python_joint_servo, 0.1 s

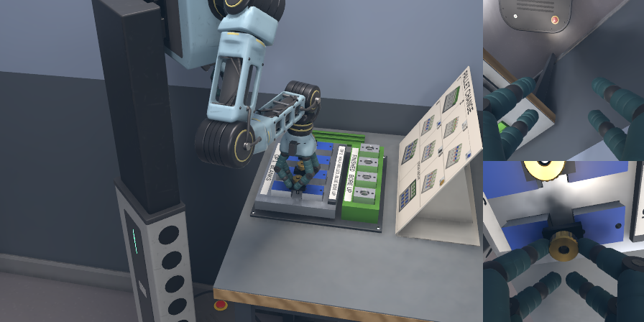R joints -37 22 -15 130 6 -96 80, 191 -222 49, -11 -7 -99, 58 -82 0, 22, tips 18 -19 131, 19 19 131, -19 10 128, -19 -10 128. L joints -15 43 -33 136 24 -97 -35, 242 182 104, 0 0 -100, -8 100 0, 52, tips 19 34 131, 19 -34 131, -19 -34 131, -19 34 131. Torso joints 939. Base. Camera -548 -1219 922, 42 72 -55, 85 -52 -3
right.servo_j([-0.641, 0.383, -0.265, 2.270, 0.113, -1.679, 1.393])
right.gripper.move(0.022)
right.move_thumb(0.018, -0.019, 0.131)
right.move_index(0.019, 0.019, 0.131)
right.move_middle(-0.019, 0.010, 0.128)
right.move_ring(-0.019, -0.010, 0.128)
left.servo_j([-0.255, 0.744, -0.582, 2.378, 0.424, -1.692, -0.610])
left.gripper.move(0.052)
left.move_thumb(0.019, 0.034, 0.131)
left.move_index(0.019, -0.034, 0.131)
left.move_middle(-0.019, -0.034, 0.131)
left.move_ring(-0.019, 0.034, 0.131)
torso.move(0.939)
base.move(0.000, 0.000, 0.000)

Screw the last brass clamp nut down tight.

right.servo_j([-0.691, 0.129, -0.138, 2.266, 0.035, -1.702, 1.763])
right.gripper.move(0.007)
right.move_thumb(0.018, -0.013, 0.129)
right.move_index(0.019, 0.012, 0.129)
right.move_middle(-0.019, 0.010, 0.129)
right.move_ring(-0.019, -0.010, 0.129)
left.servo_j([-0.256, 0.745, -0.581, 2.378, 0.424, -1.691, -0.610])
